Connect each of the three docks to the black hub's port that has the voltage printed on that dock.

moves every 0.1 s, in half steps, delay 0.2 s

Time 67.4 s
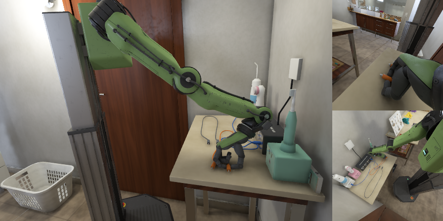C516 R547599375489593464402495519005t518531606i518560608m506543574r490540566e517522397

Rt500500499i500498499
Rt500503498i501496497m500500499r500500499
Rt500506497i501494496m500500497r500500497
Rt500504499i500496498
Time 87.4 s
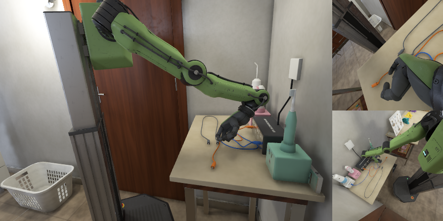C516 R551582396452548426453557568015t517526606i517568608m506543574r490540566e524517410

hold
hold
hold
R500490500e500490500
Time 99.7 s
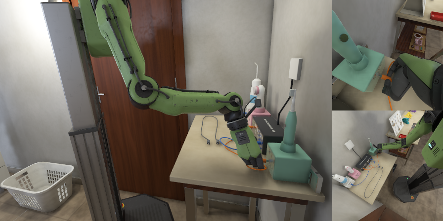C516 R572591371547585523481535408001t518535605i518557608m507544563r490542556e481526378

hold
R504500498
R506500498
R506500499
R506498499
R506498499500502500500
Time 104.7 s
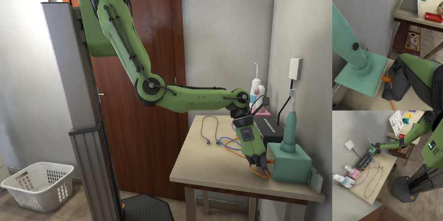C516 R574590370545587520473534410014t515527606i517568608m507543570r490541563e487525380

R478482505487454530500
R480484504487446540500
R483484505488440549500
R483486507493438555500
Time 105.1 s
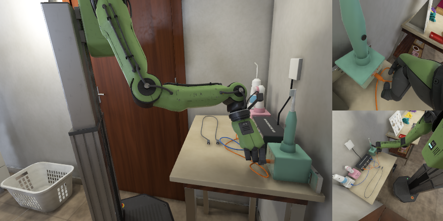C516 R567586371522595521496523403014t517527606i517568608m507544574r490540565e484525377

R483488507497436558500
R483492507504436559500
R484494509508438560500
R486494508514436557500
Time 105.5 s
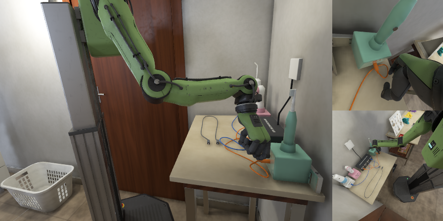C516 R562583372473595516532524408014t517527606i517568607m507544574r490540565e491523380

R488494507519434555500
R486496508523432549500
R487498510526430545500
R487500510529428542500
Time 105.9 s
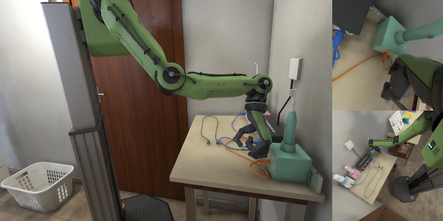C516 R557581373432573502555553435014t517527606i517568607m507544574r490540565e503518385

R487500510529428538500
R487500510531428537500
R487500510533428536500
R487502510533428536500
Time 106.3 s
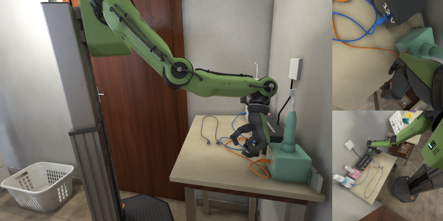C516 R554580374419552474557580481014t517527606i517568607m507544574r490540565e509515390

R485502511535428535500
R485502511535430535500
R485502511537432536500
R485502511538432538500
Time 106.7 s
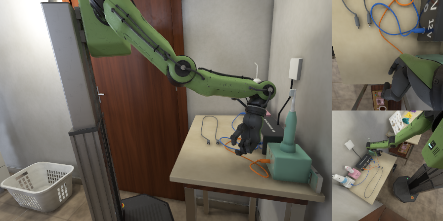C516 R551580375429541443531591528014t517527606i517568607m507544574r490540565e512513394

R484502509541434539500
R484504509543436540500
R484504509545436539500
R484502509547438539500
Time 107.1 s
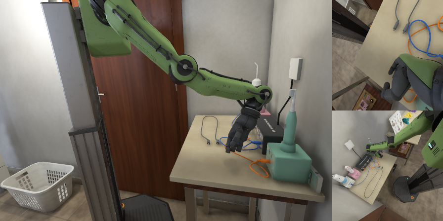C516 R548581377453545424477577560014t517527606i517568607m507544574r490540565e515512399

R482504510547440539500
R484504509551442539500
R483504507554444540500
R485502506555446537500
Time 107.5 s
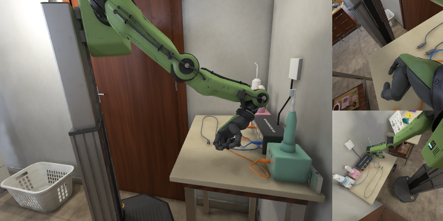C516 R546582378471560425436546561014t517527606i517568607m507544574r490540565e516512401

R483504507557448537500
R485504506553456532500
R487504506546464526500
R489504505534474518500
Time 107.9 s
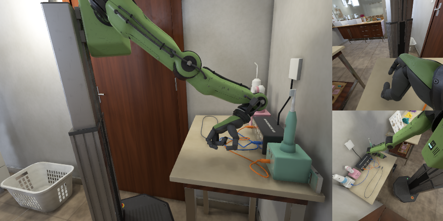C516 R543584381478580445408501539014t517527606i517568607m507544574r490540565e518510402

R491504504521482513500
R493502503511492506500
hold
hold
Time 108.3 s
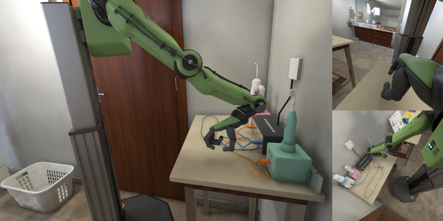C516 R540585382476588460404483520014t517527606i517568607m507544574r490540565e519509403

hold
R500500500
B500500501
B500500509
B500500523
B500500539
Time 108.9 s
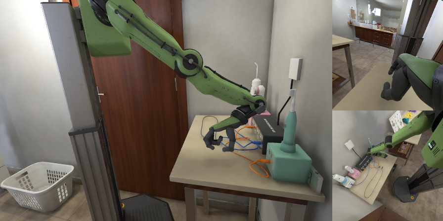C516 R540585382475588461404482520014t517527606i517568607m507544574r490540565e519508403

R501498504 B500500553
B500500563
R499498504 B500500568
R499500502500498500500 B500500570
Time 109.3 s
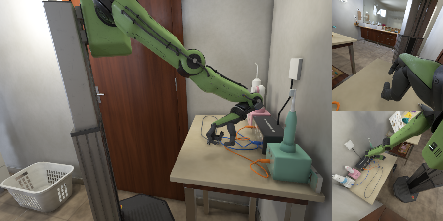C516 R546585394480589458402482510014t517527606i517568607m507544574r490540565e523508413

B500500567
B500500560
B500500549
R500500498 B500500536
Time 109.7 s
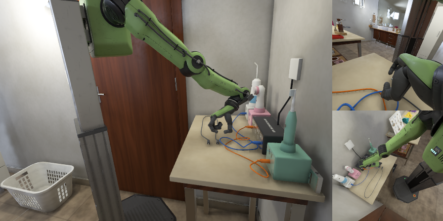C516 R555585423490589455403482487014t517527606i517568607m507544574r490540565e528509437

B500500520
hold
R502500496
hold
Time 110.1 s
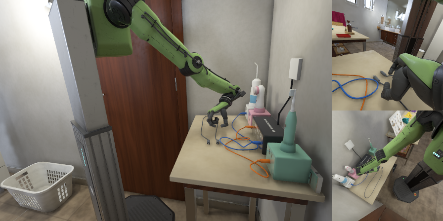C516 R556585435494588454404482478014t517527606i517568607m507544574r490540565e528509444

hold
R500500502
hold
hold
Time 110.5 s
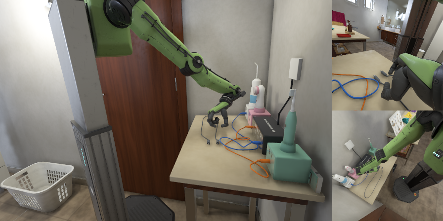C516 R556585434494589454404482478014t517527606i517568607m507544574r490540565e528509444

R496506490t500497500i500502500
R494514480498500500500
R491526466498500498500t500497500i500502500
R487534458496498496500
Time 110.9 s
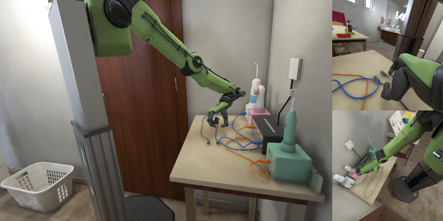C516 R556586434494588454404482478015t517526606i517569607m507544574r490540565e528509443

R487538460498498494500
R489534470500496492500
R494528482502496492500
R496522490502496494500
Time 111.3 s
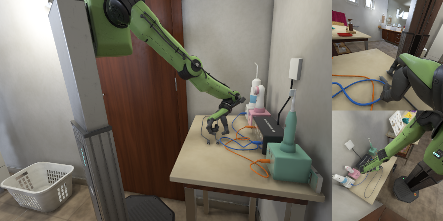C516 R554593425497588452404484477019t517523606i517570608m507544574r490540565e525513439

R500516496502498494500
R502512500502498496500
R504510502502498496500
R502508502502498496500
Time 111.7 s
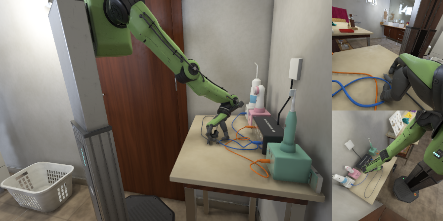C516 R553598423503588453404490475019t517523606i517570608m507544574r490540565e522516436

R502506502
hold
hold
Rt498498501
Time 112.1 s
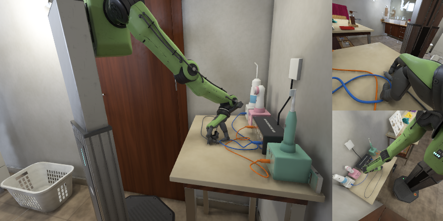C516 R554599423506589455404493473018t518524606i517570608m507544574r490540565e522517436

hold
R498504498500498500500t498497501
hold
R496504498t497496501
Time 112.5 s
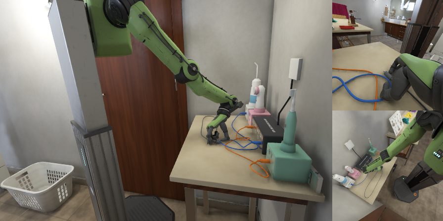C516 R554599423506589455404493473017t518525606i517570608m507544574r490540565e522517436

Rt497496501
Rt497495502
Rt496495502
hold
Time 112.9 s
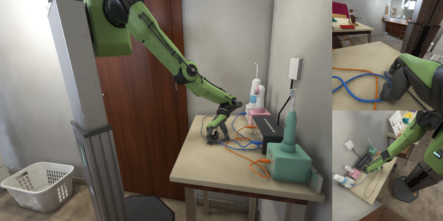C516 R554599423508589455404495473017t518525606i517570608m507544574r490540565e521518435

Rt498501501i501495500
Ri500495500
Rt499502500i500495500
Rt498502500i500495500
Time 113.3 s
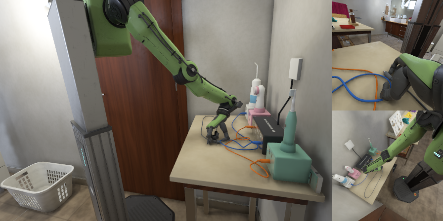C516 R554599423508589456404495473015t519526606i518568608m507544574r490540565e521518435

Rt499502501i501495500
Rt499503501i501495500
Rt498504501i500501500
Rt498505500i499502500
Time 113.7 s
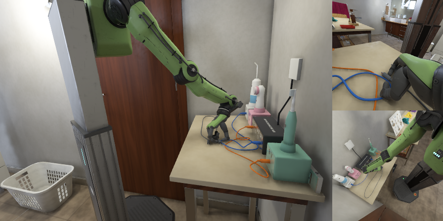C516 R555599424508589456404495473011t519527606i518562608m507544574r490540565e521518435

Rt498505500
Rt498505500
Rt498505500
hold
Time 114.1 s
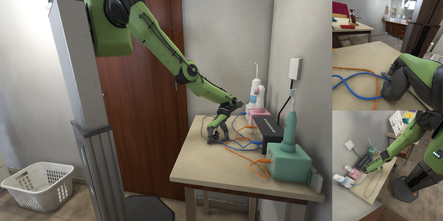C516 R555599424508589456404495473009t519530606i518564608m507544574r490540565e521517435

Ri500499500
hold
hold
Rt498500500
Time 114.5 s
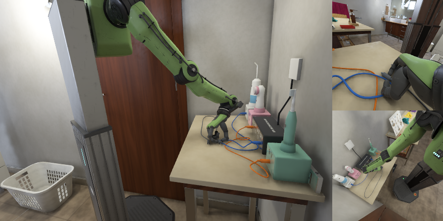C516 R555599424508589456404494473007t519532607i518564608m507544574r490540565e521517435

Rt499501499i501497499
Rt499504498i501494497m500500497r500500497
Rt499506498i501493497
Rt500506498m500500497r500500497
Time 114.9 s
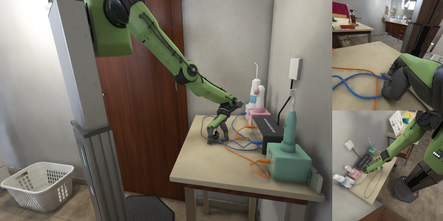C516 R554599423507589456404494473006t519532606i518562608m507544574r490540565e521517435

Rt499506498m500500497r500500497
Rm500500497
Ri501496499m500500497r500500497
Rt500506499m500500497r500501497
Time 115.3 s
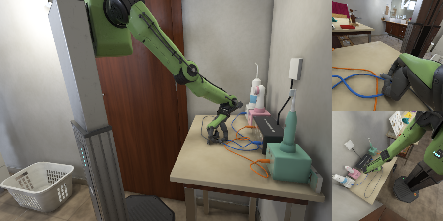C516 R554600423507589456404494473002t519534605i518559606m507544569r490540561e521517435

Rt500506498m500500497
Rm500500497r500501498
Ri500495498r500501498
R496498498m500501498
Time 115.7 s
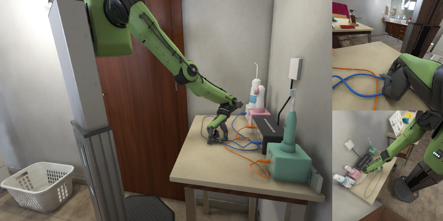C516 R554599423507589455404494473002t519534605i519559607m507544565r490541558e521517435

R496488498496502504500
R500476500494506506500t500506498i501495498r500501499
R508464504486516500500
R512458508480524490500
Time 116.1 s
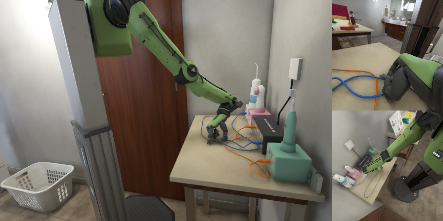C516 R554598423505589454404492474002t518535605i518558607m507545563r490542556e521518435

R514462512473532477500
R516468512469538465500
R518472514467544455500
R520476514465548449500
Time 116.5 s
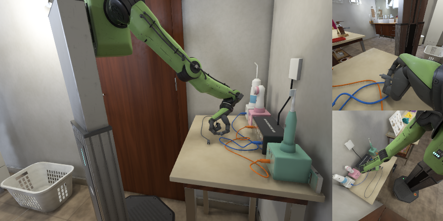C516 R557589424504579439400501495002t518535606i518558607m507545563r490543555e524514437

R522480515465552443500
R522484515467556441500
R522488515471558439500
R522488515474558439500
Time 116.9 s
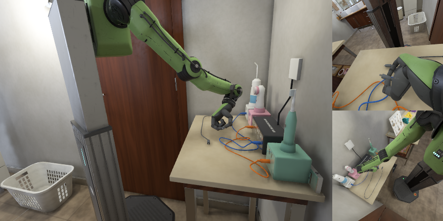C516 R561584427505559419413542525002t518535606i518558607m507545563r490543555e525514437

R520492512475560441500
R520492512479562443500
R522494513481562444500
R522496511483566446500
